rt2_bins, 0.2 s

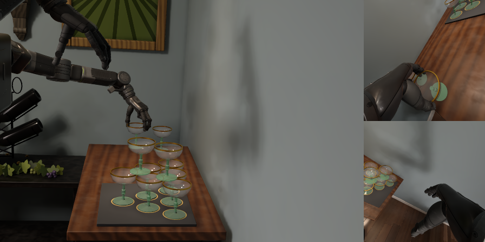R 373 -289 501, 0 0 -100, 100 0 0, 96, tips 15 -12 123, 21 106 124, 4 106 125, -13 107 122, -28 104 102. L 475 616 110, 0 0 -100, -87 50 0, 82, tips 15 2 124, 24 -95 125, 6 -96 125, -10 -40 61, -21 -40 55. Camera 559 -1388 641, 6 97 -24, 100 -4 6

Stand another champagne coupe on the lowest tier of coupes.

0 128 128 128 128 128 128 0 128 128 128 128 128 128 128 128 128 128 128 128 128 128 128 132 110 153 128 128 128 76 128 128 128 128 128 128 128 128 128 128 128 126 128 128 127
